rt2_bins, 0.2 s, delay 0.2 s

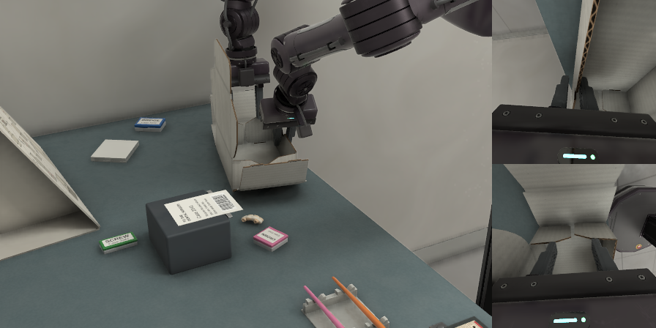R 487 -219 78, -1 8 -100, -100 -9 1, 53. L 417 -143 46, 2 -51 -86, 100 5 0, 16. Base. Camera 650 1084 614, -11 -89 -45, -99 14 -3

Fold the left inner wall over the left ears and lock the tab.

0 128 128 128 128 128 128 134 128 145 150 145 126 123 218 128 128 128
